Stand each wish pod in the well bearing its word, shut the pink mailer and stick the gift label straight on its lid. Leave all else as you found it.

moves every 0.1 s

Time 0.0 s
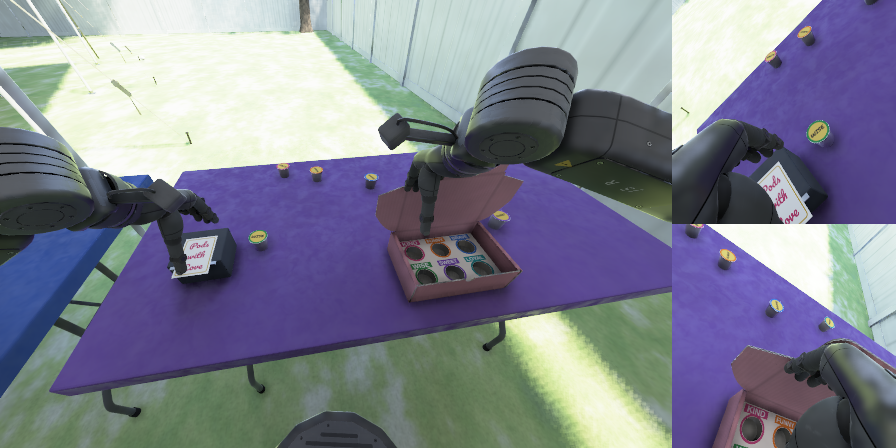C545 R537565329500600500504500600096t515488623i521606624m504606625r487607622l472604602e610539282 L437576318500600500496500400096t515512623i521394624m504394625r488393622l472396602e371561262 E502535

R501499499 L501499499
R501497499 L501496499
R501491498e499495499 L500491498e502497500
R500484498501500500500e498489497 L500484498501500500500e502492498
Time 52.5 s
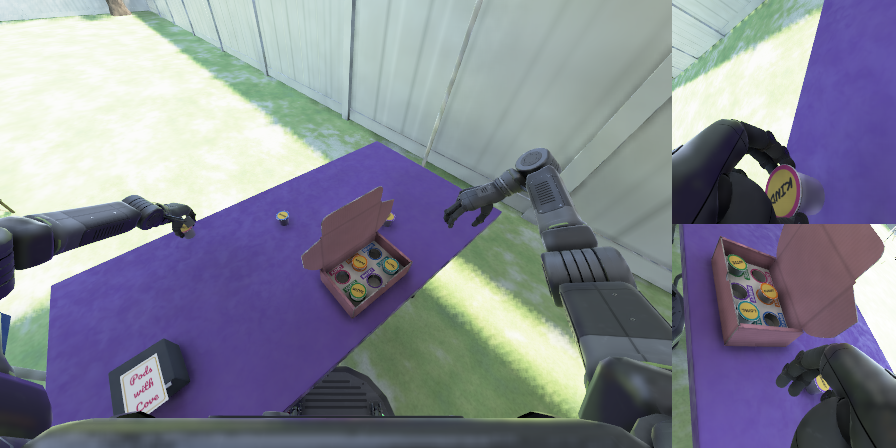C549 R598629364500600500400500504060t515509624i524584625m506584625r490540566l479539560e603583294 L372648375474597502494500400038t515480624i524427625m506426625r490460561l479460554e380560286 E500549

L546474474l500500498
L549478472r500499497l500499498
L551480472
L551480472
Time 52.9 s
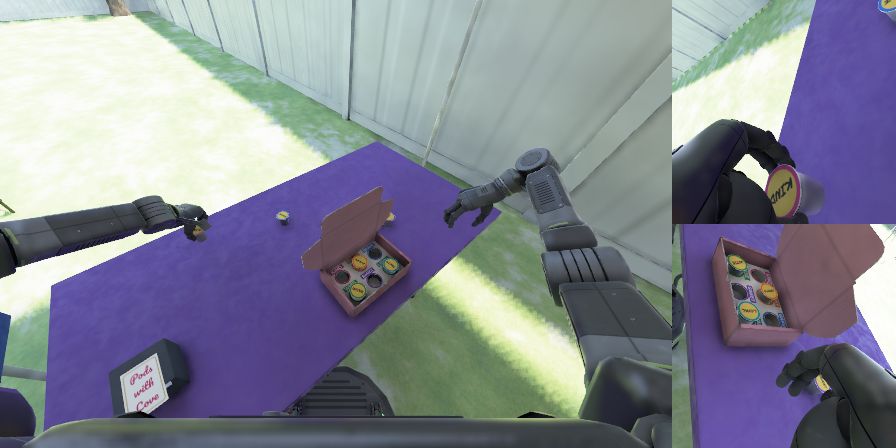C549 R598629364500600500400500504060t515509624i524584626m506584625r490540566l479539560e603583294 L388640366474596502494501400038t515480624i524427625m506426625r490459558l479459552e374554277 E500549

L550480472499501499500t501492499r500499499l500499499e495492492
L551480472
L550481472499501500500
L550481472r499499499
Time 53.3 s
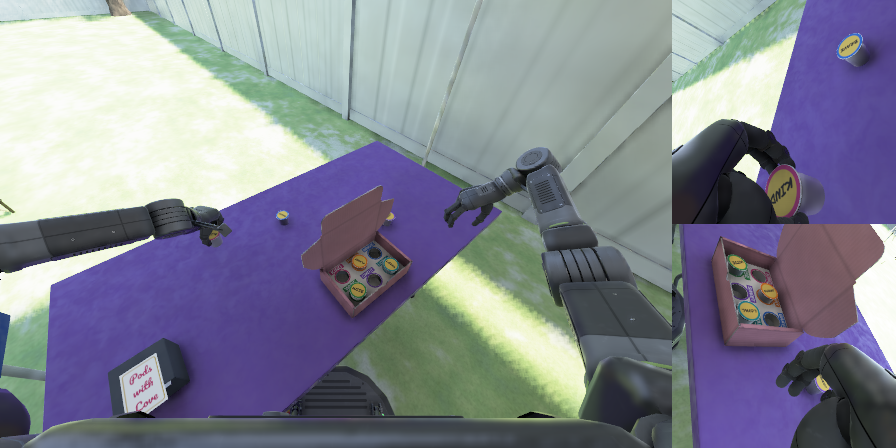C549 R598628364500600500400500504060t515509624i524584625m506584625r490540566l479539560e603583294 L410631354474597502493500400038t515480624i524427625m506426625r490458557l478458551e372552274 E500549

L550481472500501500500
L550481472e507496512
L550481472500502500500e510493517
L549481472
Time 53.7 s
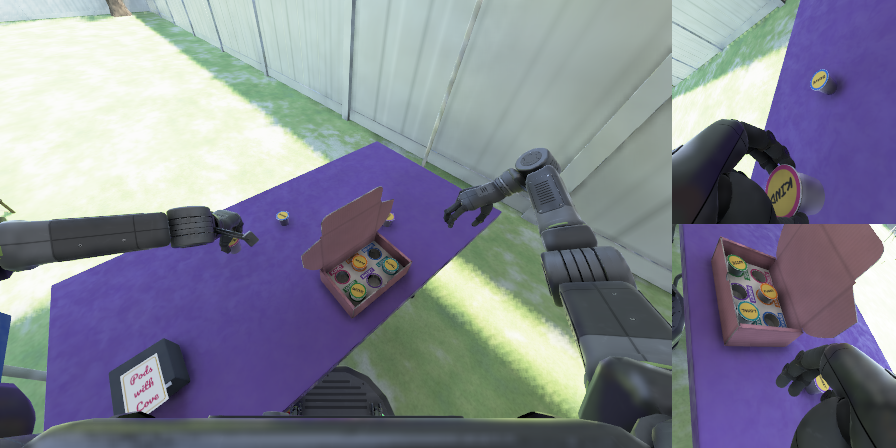C549 R598628364500600500400500504060t515509624i524584626m506584625r490540566l479539560e603583294 L430624343474597503491501400038t515480624i524427625m506426625r490458556l478458551e374550278 E500549

L549482472499502500500
L549480472
L549481472
L549481472499501500500e530491535
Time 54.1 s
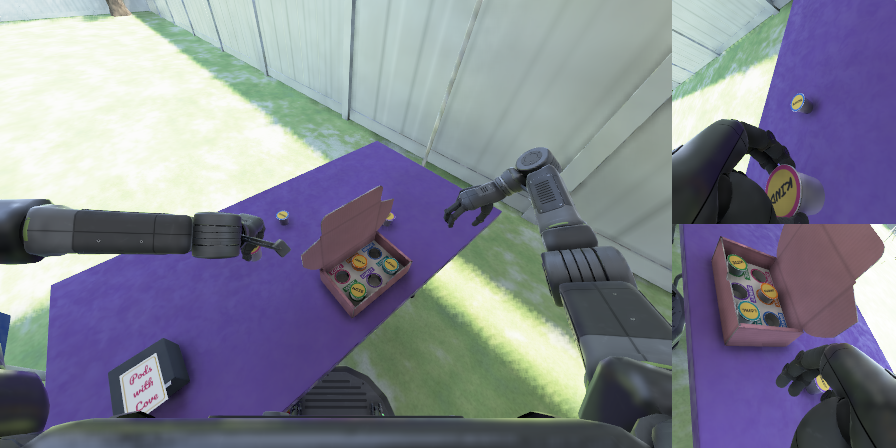C549 R598628364500600500400500504060t515509624i524584625m506584625r490540566l479539560e603583294 L449617332474597503490500401038t515480624i524427625m506426625r490458556l478458551e382549289 E500549

L549482473500502500500e538490537
L551483474500502500500
L552487475500502500500
L553490477499502500500
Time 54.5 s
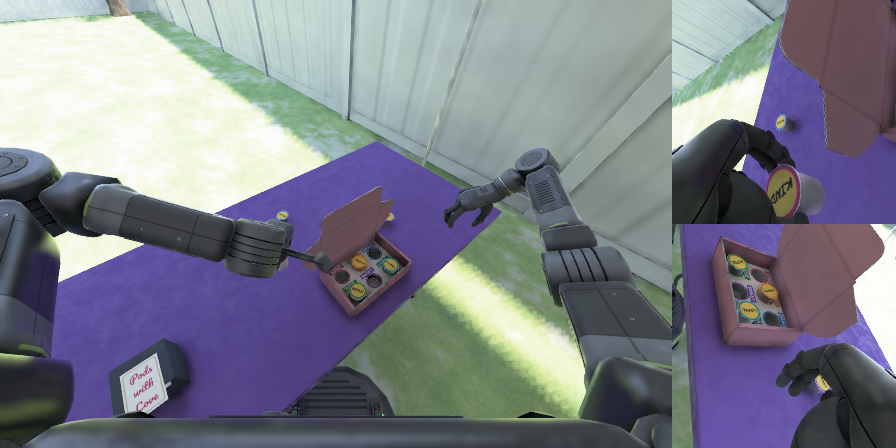C549 R598629364500600500400500504060t515509624i524584626m506584625r490540566l479539560e603583294 L467612323474597504487501401038t515480624i524427625m506426625r490458556l478458551e399546304 E500549

L554496482499502500500e561502532
L556503488500502500500e564505528
L552515498500502500500e559513520
L548526508500502499500e550520513
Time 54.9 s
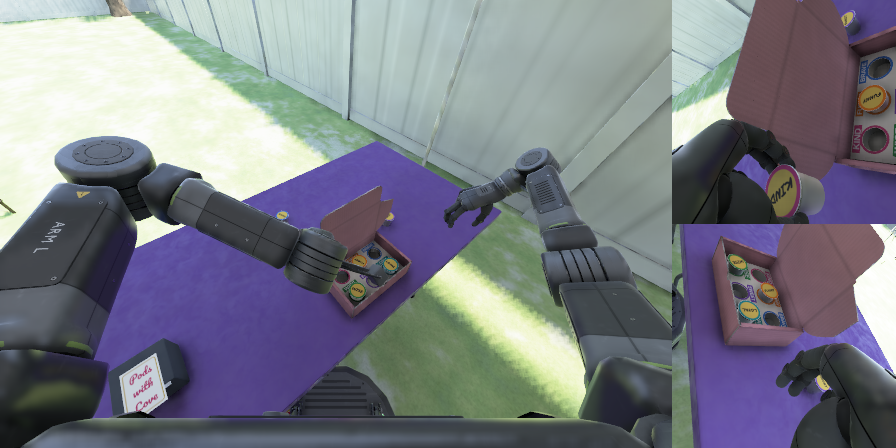C549 R598629364500600500400500504060t515509624i524584625m506584625r490540566l479539560e602583294 L491614319474596504484500401038t515480624i524427625m506426625r490458556l478458551e423549315 E500549

L539535518500502499500e536521508
L532540523500503499500
L526542525
L523541524501503500500
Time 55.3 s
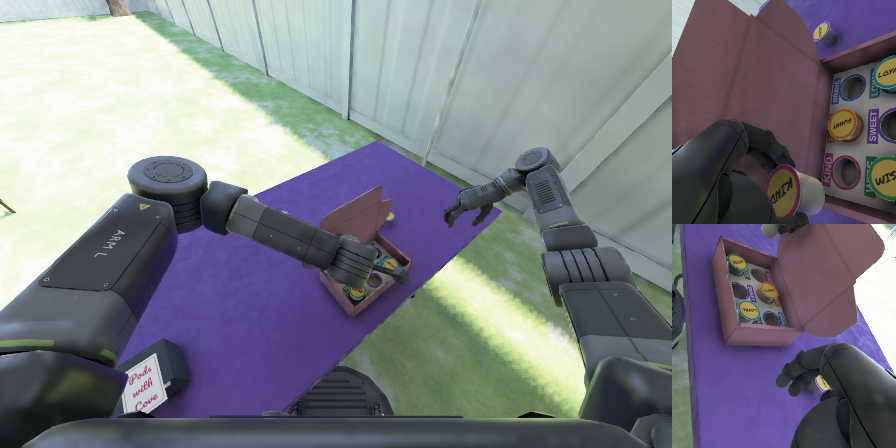C549 R598628364500600500400500504060t515509624i524584626m506584625r490540566l479539560e602583294 L503628327474597504482499402038t515480624i524427625m506426625r490458556l478458551e436558317 E500549

L515539521
L507537517501502499500e509518498
L500533513
L496528510
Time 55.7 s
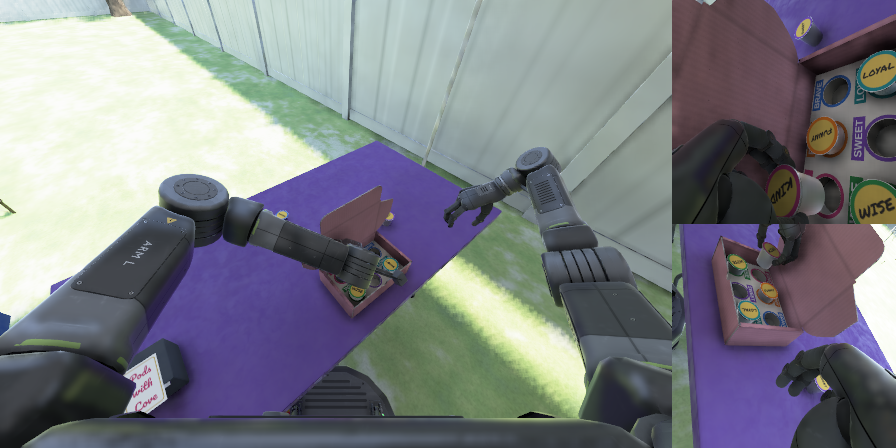C549 R598628364500600500400500504060t515509624i524584625m506584625r490540566l479539560e602583294 L507644334475597505480500402038t515480624i524427625m506426625r490458556l478458551e441566316 E500549

L496517505
hold
hold
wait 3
L498499499
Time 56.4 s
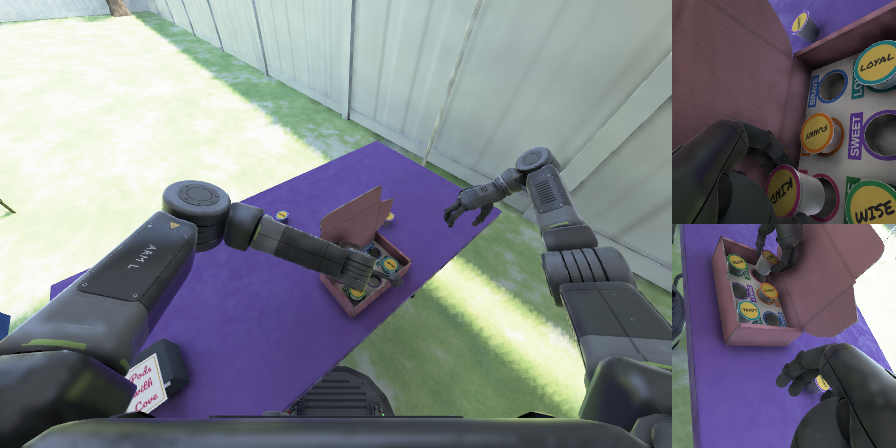C549 R598628364500600500400500504060t515509624i524584626m506584625r490540566l479539560e602583294 L507647336475597506479500402038t515480624i524427625m506426625r490458556l478458551e440569315 E500549

hold
L498499499
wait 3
L498501501
L497504502
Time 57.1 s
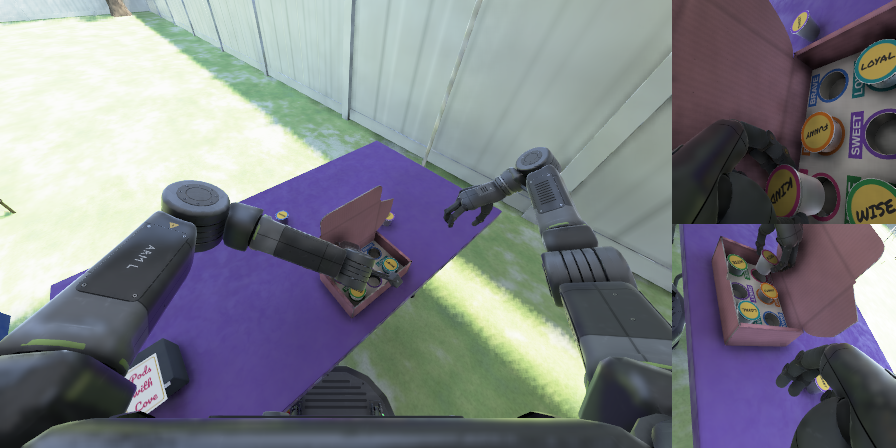C549 R598628364500600500400500504060t515509624i524584625m506584625r490540566l479539560e602583294 L506648336475597506479500402038t515480624i524427625m506426625r490458556l478458551e440569315 E500549

L497509502
L498512500
L498515499
L499516499
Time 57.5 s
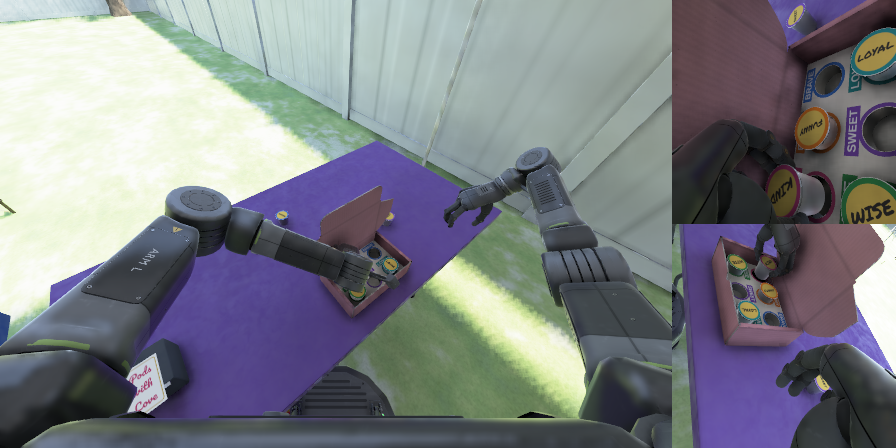C549 R598628364500600500400500504060t515509624i524584625m506584625r490540566l479539560e602583294 L506652336475597506479500402038t515480624i524427625m506426625r490458556l478458551e440572315 E500549

L499515499
L499511499e505505498
L499507499
hold
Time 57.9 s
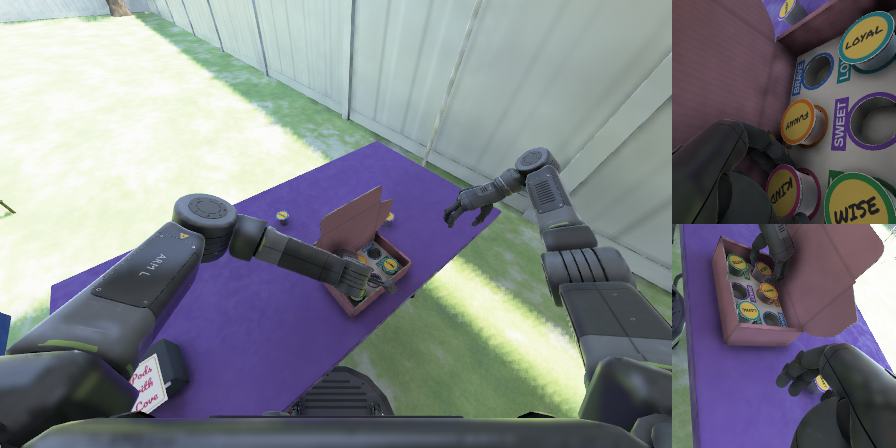C549 R598629364500600500400500504060t515509624i524584626m506584625r490540566l479539560e602583294 L505658336475597506479500402038t515480624i524427625m506426625r490458556l478458551e441575314 E500549

L499500499
hold
hold
L499499499t500496499i499502500m500503499
Lt500499500i500501500m500501500
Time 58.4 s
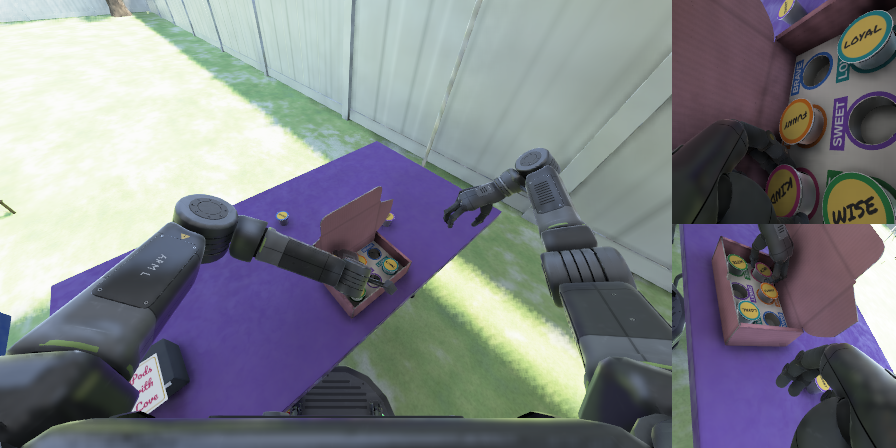C549 R598629364500600500400500504060t515509624i524584626m506584625r490540566l479539560e602583294 L505658336475597506479500402038t515480624i524427625m506426625r490458556l478458551e441575314 E500549

L499499499502500500500t500501500i500499500m500499500
L499498499504500499500t500501500i500498500m500498500e497508498
L499494498506500498500t500502500i500497500m500497500e495510497
L499490498506500498500t500503500i500497500m500497500e494508497
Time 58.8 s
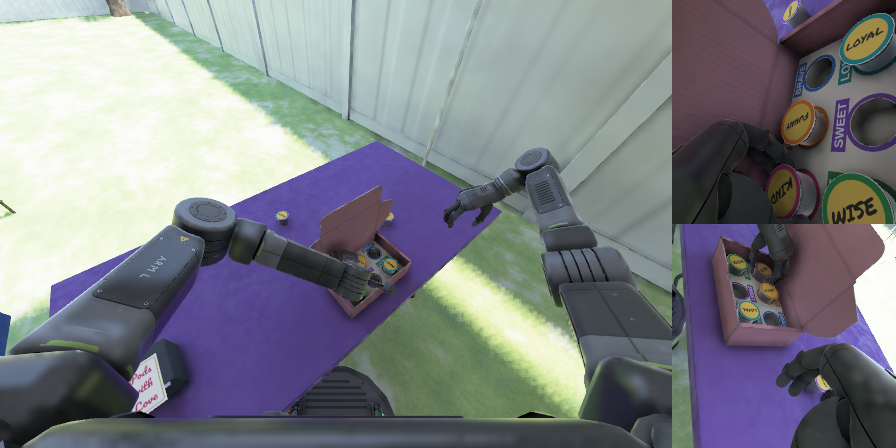C549 R598629364500600500400500504060t515509624i524584626m506584625r490540566l479539560e602583294 L505657336476597510479505402042t515482624i524425625m506424625r490458556l478458551e440577313 E500549

L499483498t500508500i500492500m500492500r500501502l501502502
L499478498502500500500t500508500i500492500r500502506l500501503
L501469495501500500500l500502506
L503461490500499498500
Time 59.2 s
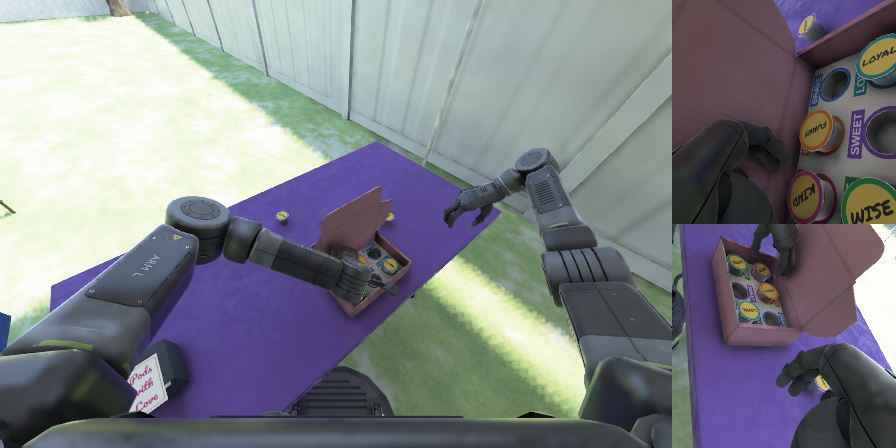C549 R598629364500600500400500504060t515509624i524584626m506584625r490540566l479539560e602583294 L506650336477596514479509403058t515490624i524417625m506416625r490460561l478460555e438575314 E500549

L500451486500499495500r500500502l500500503e490477505
L496446484500499492500r500500502l501500502e482473505
L491444485500500491500e476472503
L489444485499500491500r500500502e474475500
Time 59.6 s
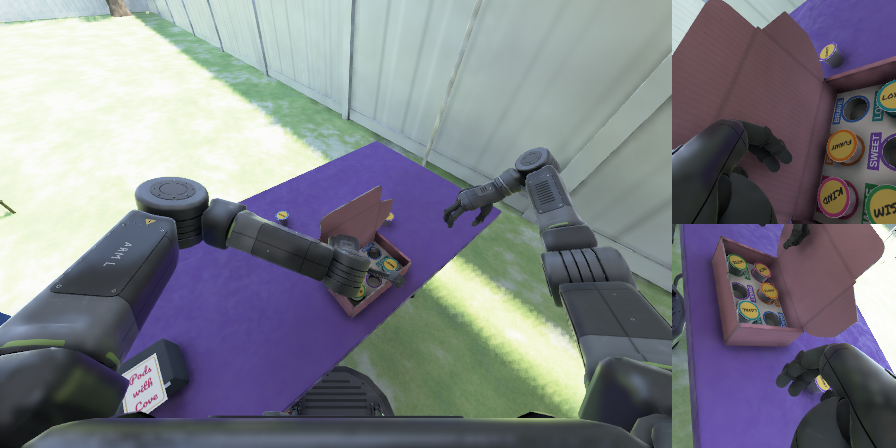C549 R598629364500600500400500504060t515509624i524584625m506584625r490540566l479539560e602584294 L506632331484598514481511402060t515491624i524416625m506416625r490460564l478460558e431565315 E500549

L488443485499501491500r500500502l500500501e473473498
L487444484499502492500e474474496
L487446485500503492500e474474494
L485445487500503492500e472473491
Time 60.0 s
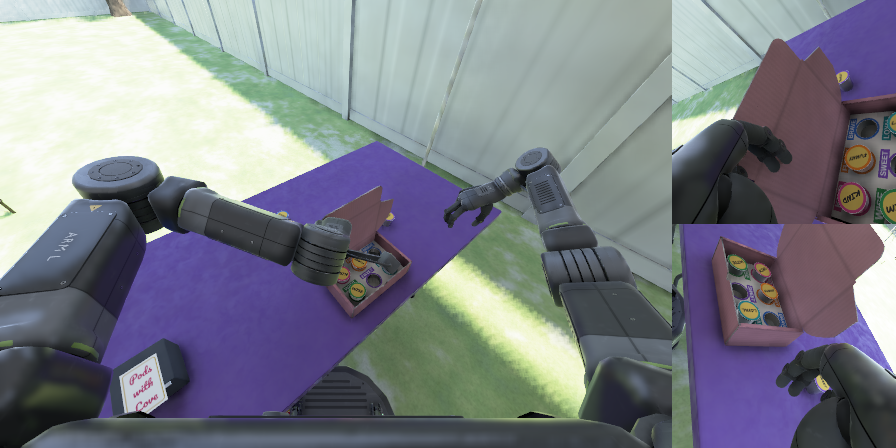C549 R598629364500600500400500504060t515509624i524584625m506584625r490540566l479539560e602583294 L502610325496599513481512403060t515491624i524416625m506416625r490460566l478461559e421555314 E500549

Re499500501 L481445493499502492500e465473488
Re499502502 L475450501499502493500e459477483
L469468515498501493500e452490476
L465485529498501493500e448501470
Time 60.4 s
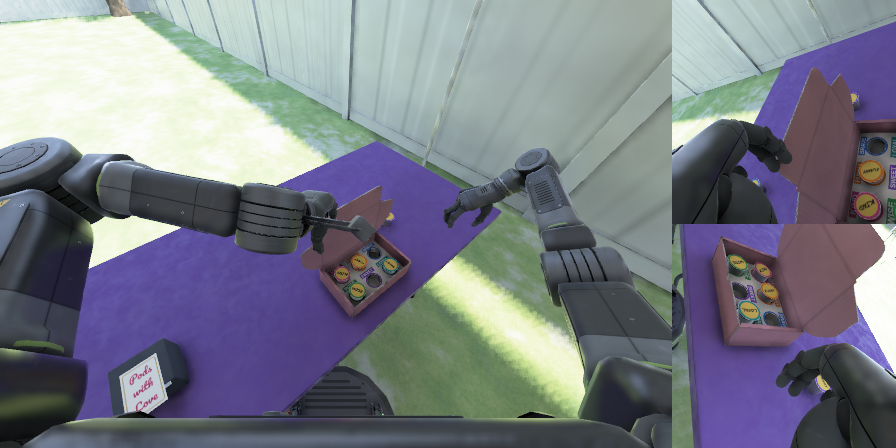C549 R598629364500600500400500504060t515509624i524584625m506584625r490540566l479539560e602584294 L493589325508599512479514403060t515491624i524416625m506416625r490460566l478461559e405546308 E500549

L465506538498500494500
L468520541499499494500
L473531541498497494500
L474533542498496494500
